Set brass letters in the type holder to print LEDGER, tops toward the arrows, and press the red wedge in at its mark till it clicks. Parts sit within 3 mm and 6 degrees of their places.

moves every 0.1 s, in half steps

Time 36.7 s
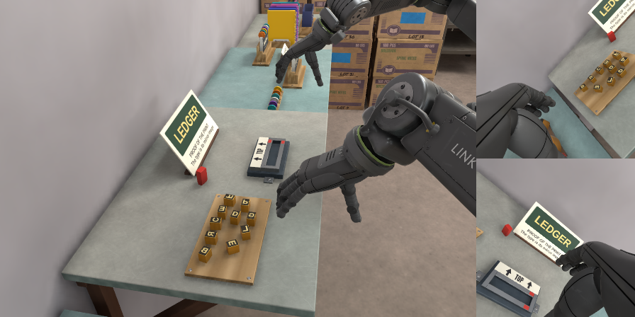C535 R530601467500600500406500534081t513490603i518589604m503590605r489590602l476588586e620560495 L523599351500600500594500466081t513510603i518411604m503410605r489410602l476412586e567559269

R502498500 L502498500
B501497502
B503491506
B507481512
R503502505 B510471519
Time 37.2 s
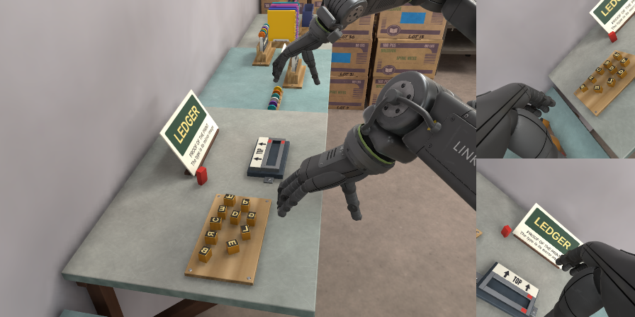C535 R528601469500600501405500531081t513490603i518589604m503590605r489590602l476588586e618560499 L524599352500600500595500469081t513510603i518411604m503410605r489410602l476412586e568559272

B514462525
B517455530
B519449534
L502500498 B521443538
B523439541
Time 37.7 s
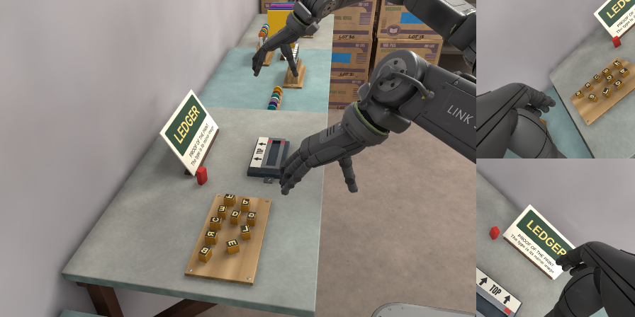C535 R516601483500600500402500519081t513490603i518589604m503590605r489590602l476588586e602560522 L526599367500600500598500481081t513510603i518411604m503410605r489410602l476412586e579559291

B525437542
B525436543
B525436543
B524437542
B522440539
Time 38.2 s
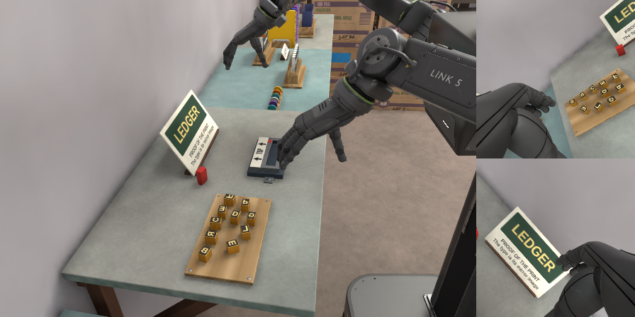C535 R497601498500600500400500504081t513490603i518589604m503590605r489590602l476588586e576560549 L525599385500600500600500496081t513510603i518411604m503410605r489410602l476412586e590559318

B520445536
B518451533
B516458528
B513466523
B509475517
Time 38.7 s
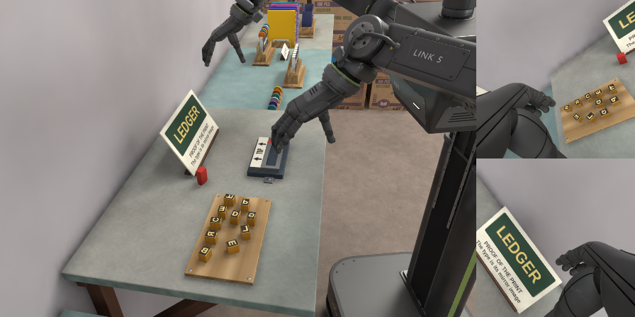C535 R483602507500600500400500493081t513490603i518589604m503590605r489590602l476588586e555560567 L523599398500600500600500507081t513510603i518411604m503410605r489410602l476412586e596559339

B505484511
hold
hold
hold
L500500498
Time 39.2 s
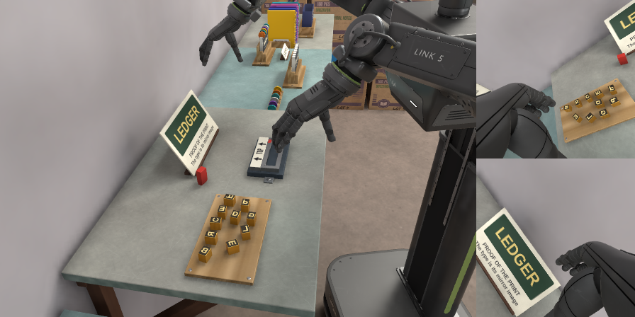C535 R482601507500600500400500492081t513490603i518589604m503590605r489590602l476588586e552560570 L524599398500600500600500508081t513510603i518411604m503410605r489410602l476412586e597559342

hold
hold
hold
hold
hold
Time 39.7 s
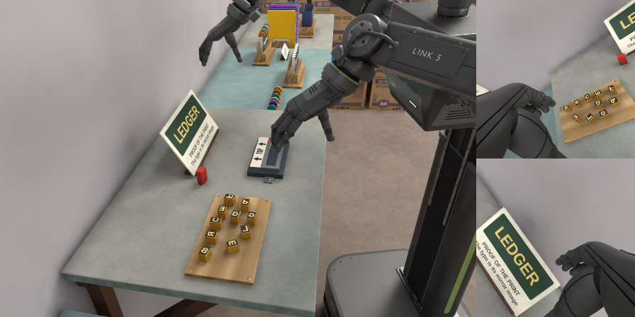C535 R482601507500600500400500492081t513490603i518589604m503590605r489590602l476588586e552560570 L524599398500600500600500508081t513510603i518411604m503410605r489410602l476412586e597559342

R502498500
hold
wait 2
Li501500500r500507501l500501501
Lm501500500r500532497l501517506
Li502500500m502500500r501553476l505544499
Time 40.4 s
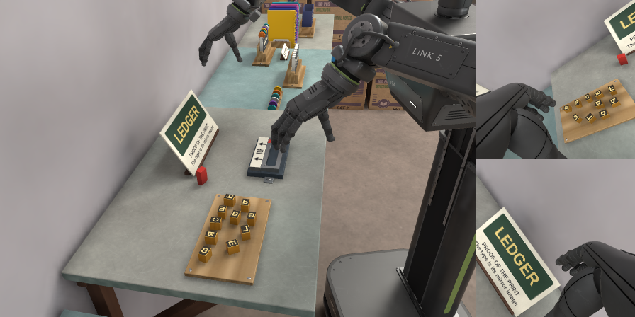C535 R482601507500600500400500492081t513490603i518589604m503590605r489590602l476588586e552560570 L524599398500600500600500508081t513510603i519411604m504410605r489429602l477421590e597559342

Lr502548460l506554476
Lr502526457l504538460
Lr501506474l501514465
Lr500500492l500500484
Lr500500497l501499495
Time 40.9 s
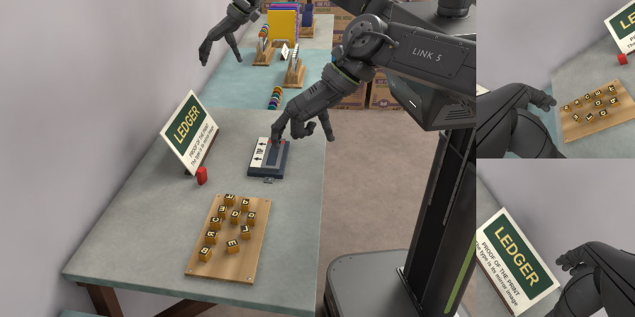C535 R482601507500600500400500492081t513490603i518589604m503590605r489590602l476588586e552560570 L524599398500600500600500508081t513511603i520411604m505410605r491467558l482468552e597559342

L496506501t500495501i500508501m500506500r500500498
L484518499500502500500t500489501i500514501m500511500
L460544497500506500500t500489501i500514501m500512500l500500499
L429574495500512500500t500487500i500511500m500512500e446526505
L401604493500516500500t500488500i500511500m500512500e424538510
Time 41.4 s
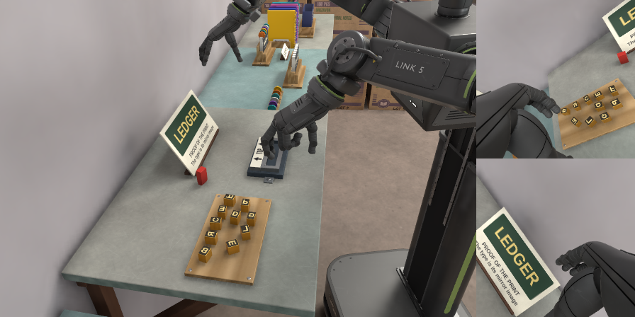C535 R482601507500600500400500492081t513490603i518589604m503590605r489590602l476588586e552560570 L516607398501600500600499504058t513497604i520428606m505425605r492467556l482467550e593560343

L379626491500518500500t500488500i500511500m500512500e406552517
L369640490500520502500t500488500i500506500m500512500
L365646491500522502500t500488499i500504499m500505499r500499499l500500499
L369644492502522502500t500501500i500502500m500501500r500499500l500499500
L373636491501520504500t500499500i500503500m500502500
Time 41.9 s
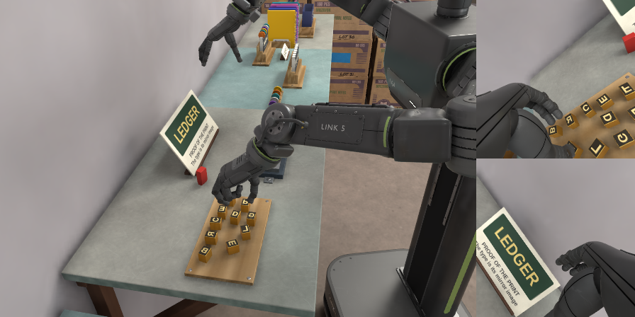C535 R482601507500600500400500492081t513490603i518589604m503590605r489590602l476588586e552560570 L490634396502600500600498490035t513484604i520437605m505436605r492466555l482467550e573569348

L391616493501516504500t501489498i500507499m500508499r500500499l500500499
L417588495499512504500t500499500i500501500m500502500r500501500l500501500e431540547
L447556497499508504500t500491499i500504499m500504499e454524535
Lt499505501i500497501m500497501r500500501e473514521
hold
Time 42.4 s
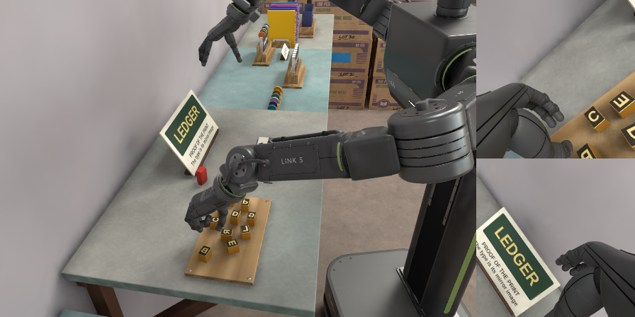C535 R482601507500600500400500492081t513490603i518589604m503590605r489590602l476588586e552560570 L476649395501600500599499483026t513479604i520440605m505440605r492467555l482468550e560576356

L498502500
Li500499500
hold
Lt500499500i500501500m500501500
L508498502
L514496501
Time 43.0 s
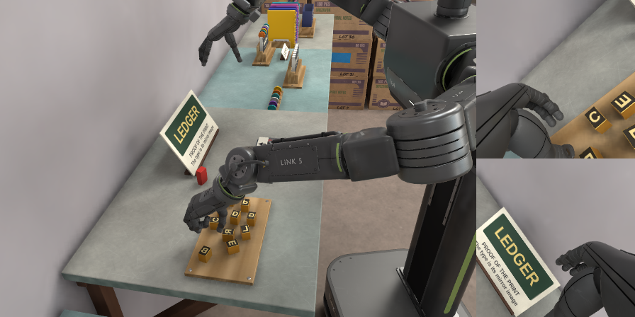C535 R482601507500600500400500492081t513490603i518589604m503590605r489590602l476588586e552560570 L476649395500600500599500483031t512482605i520439606m505439605r492466556l482468550e560576357

L524496503500498500500
L534496503
L542498505500496500500
L544500505500496500500
L538500506
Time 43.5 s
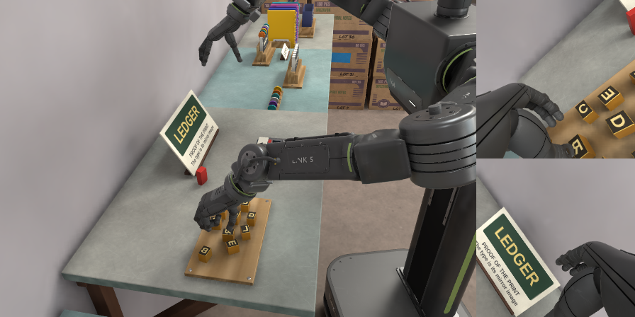C535 R482601507500600500400500492081t513490603i518589604m503590605r489590602l476588586e552560570 L482649396500600500599500485030t512482605i520439606m505439605r492466556l482468550e563576353

L527502506
L516512503
L508520502
L504526501
L504522501t500497500i500504500m500503500
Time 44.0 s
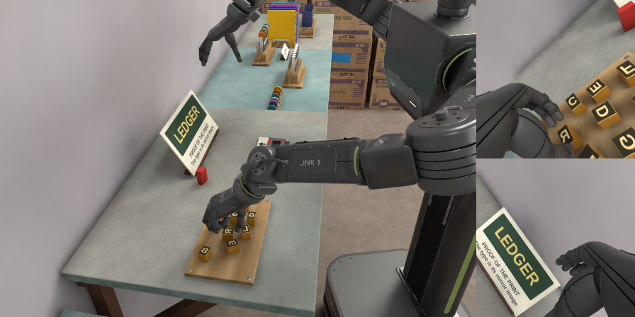C535 R482601507500600500400500492081t513490603i518589604m503590605r489590602l476588586e552560570 L485652396500600500599500486030t512482605i520439606m505439605r492466556l482468550e565578352

L504516501t500495500i500506500m500505500
Li500506500m500505500
Lt500495500i500506500m500505500
Lt500501500i500501500m500506500
Lt501496499i500503499m500502499
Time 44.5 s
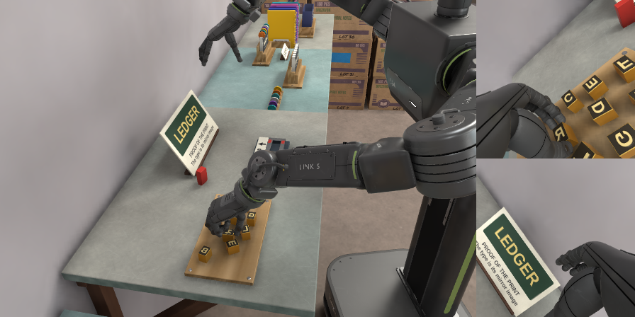C535 R482601507500600500400500492081t513490603i518589604m503590605r489590602l476588586e552560570 L485654396500600500599500486021t512478605i520445606m505444606r492466556l482468550e564579352

Lt501491497i499505498m500503498r500500498l501499499
Lt502484496i499507498m500504497l501499498
Lm500505498r500500497
Lm500506498l501500498
Li499507498r500500498l500500498
Lr500500498
Lr500500498l500500498
hold
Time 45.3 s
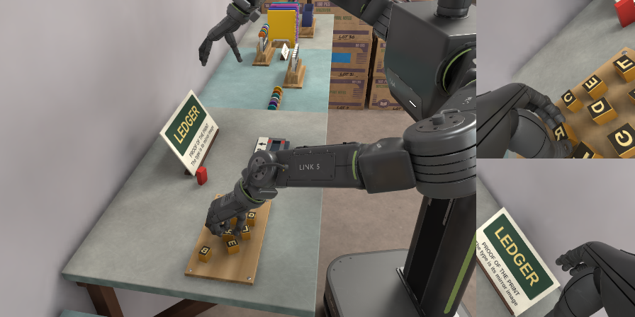C535 R482601507500600500400500492081t513490603i518589604m503590605r489590602l476588586e552560570 L485654396500600500599500486019t512477604i520445605m506445605r492466551l482467546e564579352

Lr500500498l500499498
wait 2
Lr500499498l500499498
hold
L504498499
hold
Lr500499499
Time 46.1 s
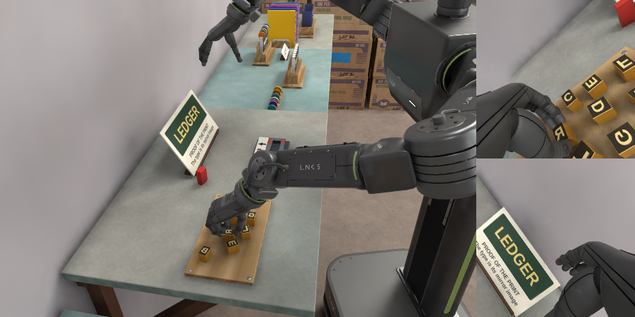C535 R482601507500600500400500492081t513490603i518589604m503590605r489590602l476588586e552560570 L486654396500600500599500486019t512477604i520445605m506445605r492465548l482465543e565579352

L504498501
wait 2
L502486500e497488503
L502474502
L503450505
L508436512
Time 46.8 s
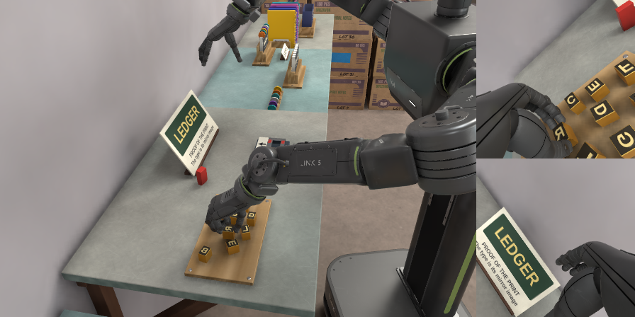C535 R482601507500600500400500492081t513490603i518589604m503590605r489590602l476588586e552560570 L486651396500600500599500486019t512477604i520445605m506445605r492465547l482465543e565577352

L519434537
L531448566
L547466606500502500500e474478525
L559482637500504500500e457482540
L567492655500504500500e441484555
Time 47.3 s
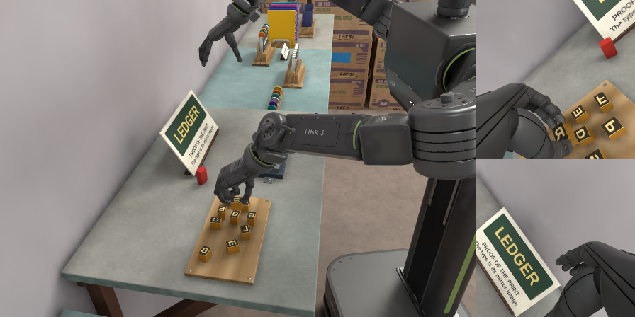C535 R482601507500600500400500492081t513490603i518589604m503590605r489590602l476588586e552560570 L492641411500600500599500485019t512477604i520445605m506445605r492465547l482465543e563572354

L571496665500504500500e430492571
L573498667500504500500e423496584
L573498665500506500500e422494596
L570498658e424498606
L567500647502506500500e432500608
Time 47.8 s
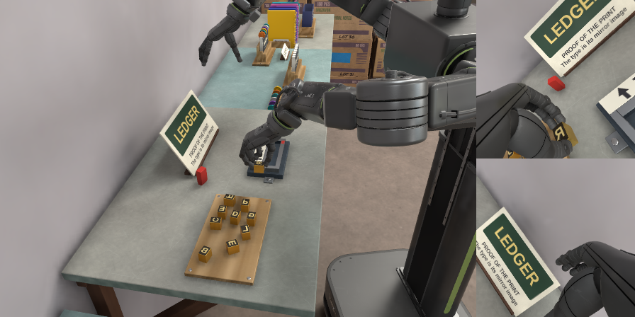C535 R482601507500600500400500492081t513490603i518589604m503590605r489590602l476588586e552560570 L504641440500600499598500482019t512477604i520445605m506445605r492465547l482465543e549570371

L555506616e448508591
L540516582e463514568
L523526546e477522542
L512532521e486522526
L505532505
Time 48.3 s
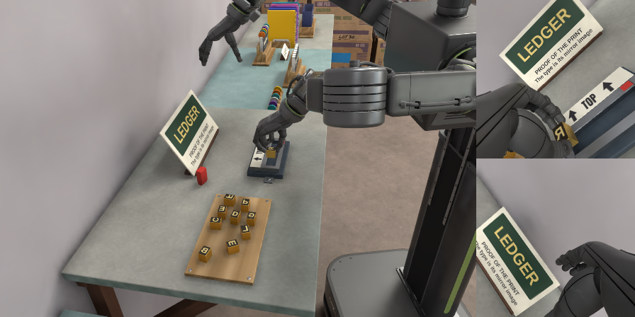C535 R482601508500600500400500492081t513490603i518589604m503590605r489590602l476588586e552560570 L512645460500600500598500480019t512477604i520445605m506445605r492465547l482465543e541573384

L502524500
L502514498
hold
hold
hold
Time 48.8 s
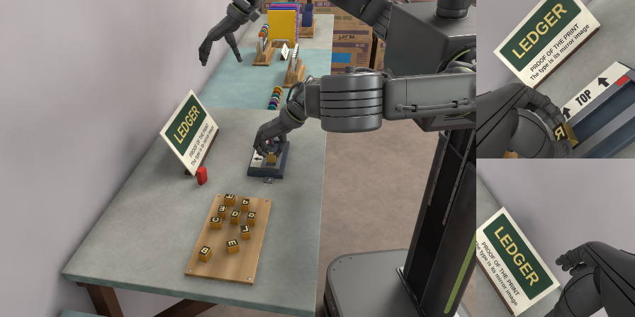C535 R482601507500600500400500492081t513490603i518589604m503590605r489590602l476588586e552560570 L513648460500600500598500480019t512477604i520445605m506445605r492465547l482465543e540575385

hold
hold
hold
hold
L503498497
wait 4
L502500500
L502502502
L502504500
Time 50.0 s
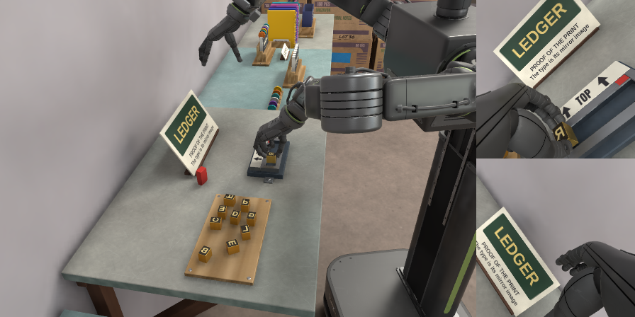C535 R482601507500600500400500492081t513490603i518589604m503590605r489590602l476588586e552560570 L513648460500600500598500480019t512477604i520445605m506445605r492465547l482465543e540575385

L500504498
L501506496
L501510494
L501512494
L501512494
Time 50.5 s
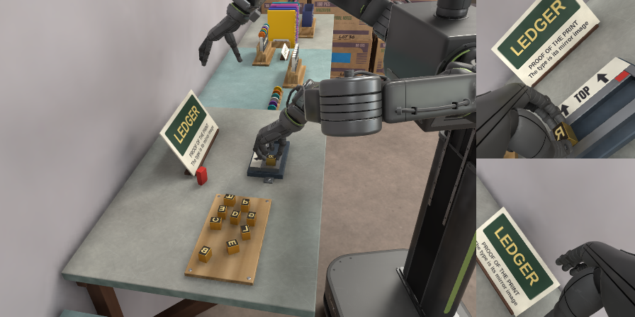C535 R482601507500600500400500492081t513490603i518589604m503590605r489590602l476588586e552560570 L512650460500600500598500480019t512477604i520445605m506445605r492465547l482465543e540576385

L501512494
L501510494
L501506494
L501504494
hold
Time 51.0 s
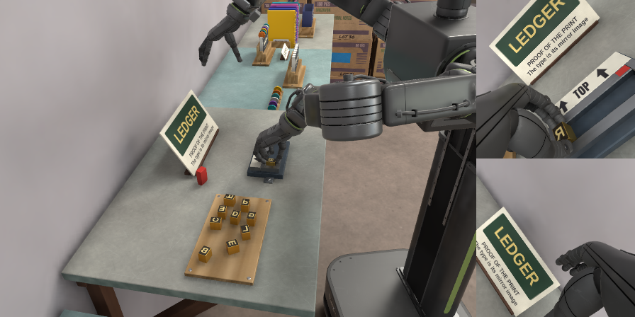C535 R482601507500600500400500492081t513490603i518589604m503590605r489590602l476588586e552560570 L512652459500600500598500480019t513477604i520445605m506445605r492465547l482465543e540578384

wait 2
Lt500490498i500505499m499504499
L502496498t500497499i500502499m500502499
L502488498t500501500i500499500m500499500
L502476498t500501500
L501460494500498500500t500502500i500498500m500498500
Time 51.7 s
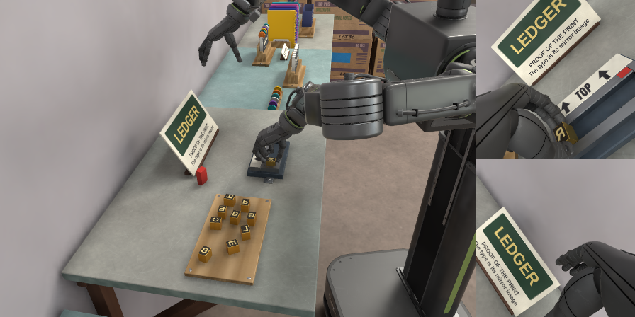C535 R482601507500600500400500492081t513490603i518589604m503590605r489590602l476588586e552560570 L512650459500600500598500480023t513479605i520444606m506444605r492465547l482465543e541577384

L499450487t500502500i500497500m500497500e510462490
L491458465500492500500t500504500i500494500m500495500r500500501l500500501
L480472439500486500500r500502503l500502504
L470490403500478500500i500497500r500501505l500501503
L459502375500472500500r500501503l500501505
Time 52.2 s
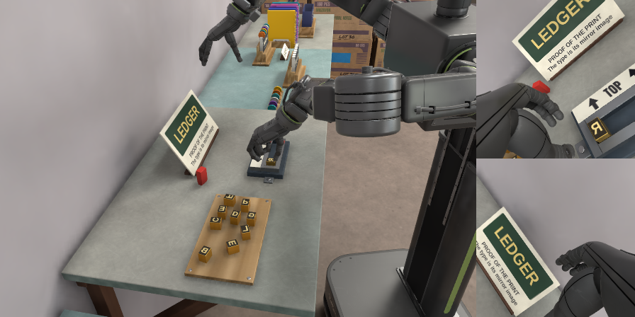C535 R482601508500600500400500492081t513490603i518589604m503590605r489590602l476588586e552560570 L508644448500600500599500489031t512483605i520438606m506439605r492466551l482466546e544572377

L453508355500468500500r500500502e556504412
L451510346500466500500r500500502l501501503e558506418
L452512344500466500500l501501502e559508427
L451512346498466500500l500500501e557510433
L451512346498466500500r500500502l500500501e553510444
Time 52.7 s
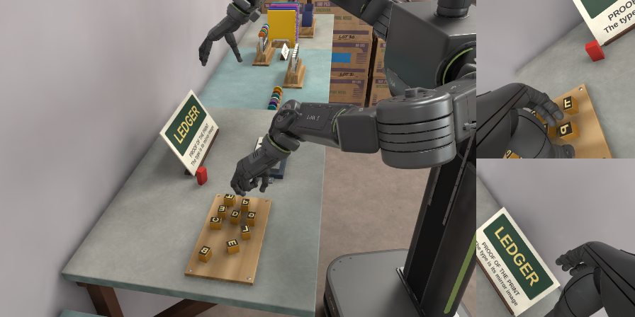C535 R482601507500600500400500492081t513490603i518589604m503590605r489590602l476588586e552560570 L499646421500600501600500509032t512483605i520438606m506439605r492466553l482467549e556574361

L451512346498466500500e549512451
L454512353500466500500e541512462
L458510364500470502500r500500501
L466508392500476502500
L478504424498484502500
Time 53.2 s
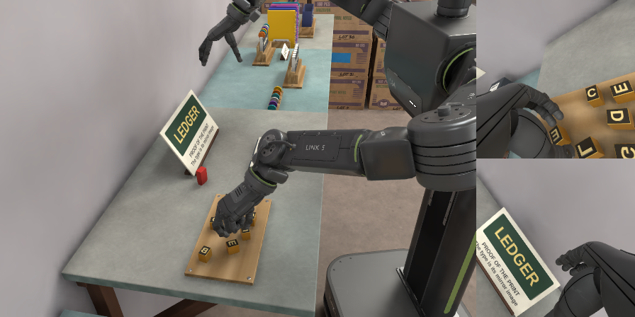C535 R482601507500600500400500492081t513490603i518589604m503590605r489590602l476588586e552560570 L489649391500600501595499532032t512483605i520438606m506439605r492466555l482467550e565576352

L487502456498490500500
hold
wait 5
L502498502
hold
hold
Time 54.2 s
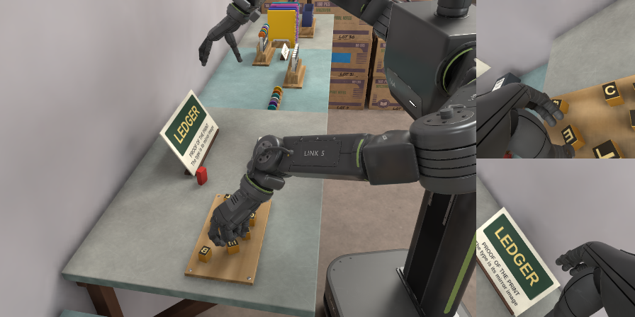C535 R482601507500600500400500492081t513490603i518589604m503590605r489590602l476588586e552560570 L488649388501600500594499534032t512483605i520438606m506439605r492466555l482467550e565577352

hold
L503510503500504502500
L503520503500506502500
L503526503500506500500
L504524501500504500500t500497500i500504500m500503500
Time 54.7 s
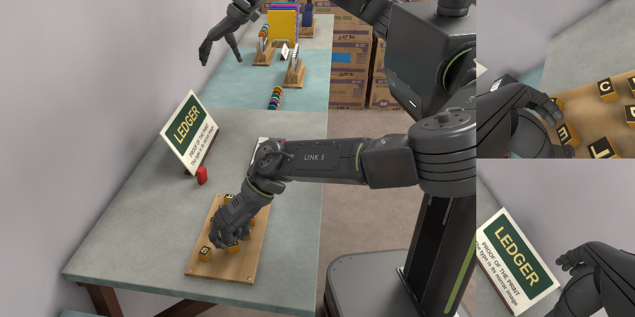C535 R482601507500600500400500492081t513490603i518589604m503590605r489590602l476588586e552560570 L488651388500600500595500532032t512483605i520438606m506439605r492466555l482467550e565578352

L502516500t500495500i500506500m500505500
L500508500t500495500i500506500m500505500
Lt500495500i500506500m500505500
Lt500496500i500506500m500505500
Lt500501500i500501500m500503500
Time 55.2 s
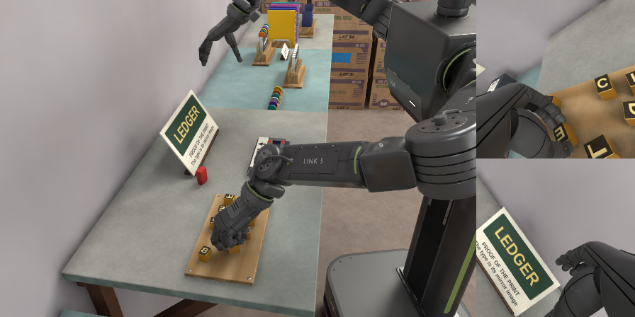C535 R482601507500600500400500492081t513490603i518589604m503590605r489590602l476588586e552560570 L488654388500600500595500532021t512479605i520445606m506444606r492466555l482467550e565579352

Lt501495499i499503499m499502499
Lt501489497i499505498m499504498r500500498l500500498
Lt502484496i499507498m499505498l501500498
Lm500505498r500500497
Lt501485496i499508498m500506498l501499498
L502492500r499500498
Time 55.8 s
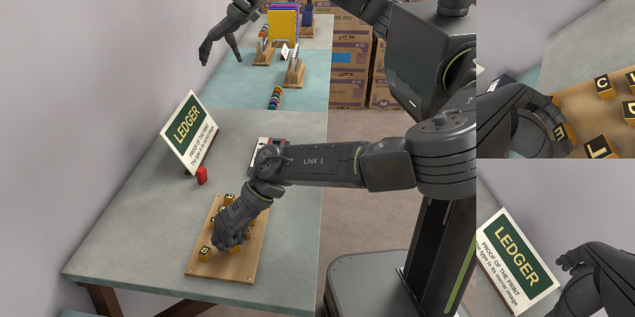C535 R482601507500600500400500492081t513490603i518589604m503590605r489590602l476588586e552560570 L488654388500600500595500531019t513477605i520446606m505445605r492466553l483467548e565579352

L502482500r499500498l500500498
L502464502e504480499
L503442505500502500500r500500498l500500498e509470498
L510434522500506500500
L520440551500510500500
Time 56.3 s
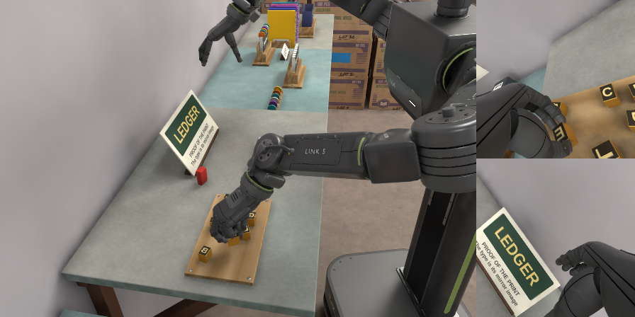C535 R482601507500600500400500492081t513490603i518589604m503590605r489590602l476588586e552560570 L488647389500600500595500531019t512477604i520446606m505445605r492466550l482467545e566575351

L531456586500516500500r500499498l500499498
L541474621500524500500e470484526
L550488648500528500500e452486543
L555494661500532500500e441486557
L559498666500532500500r500499499l500499499e435488566
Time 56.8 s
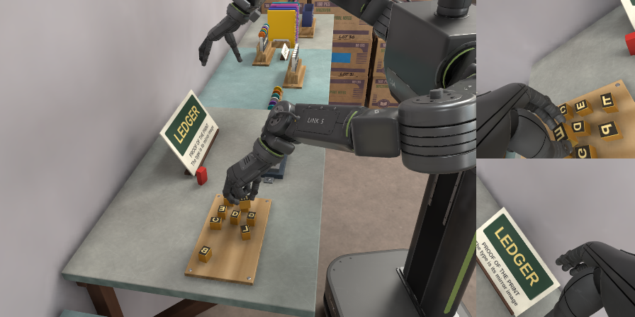C535 R482601507500600500400500492081t513490603i518589604m503590605r489590602l476588586e552559570 L494641409500600500598500518019t512477604i520446606m505445605r492465548l482466543e560572357

L558498668502534500500e433488576
L560498668502534498500e430492587
L560500668502534498500e430496599
L559500664500532498500e433500604
L555500655500530500500e440502608
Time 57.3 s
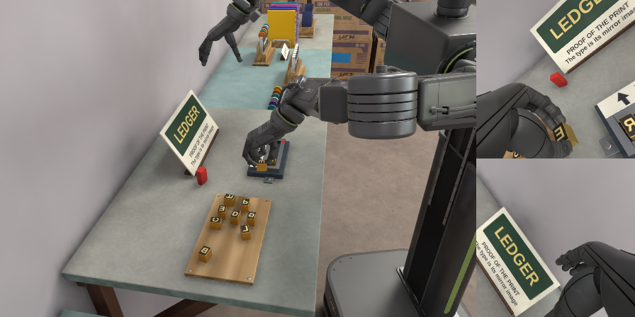C535 R482601507500600500400500492081t513490603i518589604m503590605r489590602l476588586e552559570 L507641445500600499600500493019t512477604i520446606m505445605r492465547l482465543e546570375

L548502631502526500500e453506594
L536510598502520500500e466512573
L525520563502514500500e477518548
L514530532e485522530
L508532512e492522519
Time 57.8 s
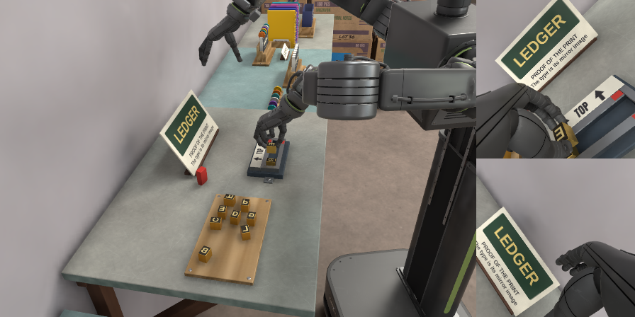C535 R482601508500600500400500492081t513490603i518589604m503590605r489590602l476588586e552559570 L513644465500600500598500480019t512477604i520446606m505445605r492464547l482465543e539572389

L503528503
L502518498
L502510498
hold
hold
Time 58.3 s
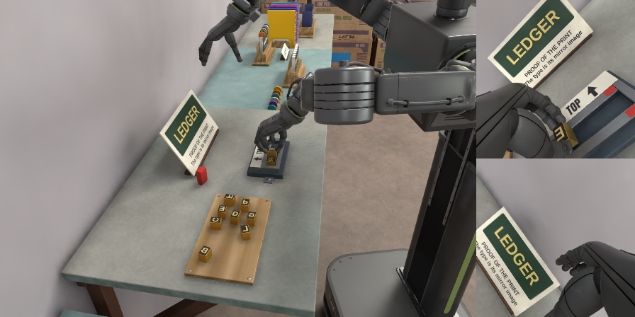C535 R482601508500600500400500492081t513490603i518589604m503590605r489590602l476588586e552560570 L513648465500600500598500479019t512477604i520446606m505445605r492464547l482465543e539574390

hold
hold
hold
hold
L503498497
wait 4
L501500496500498500500
L501504494500496500500
L502508492
L502510492
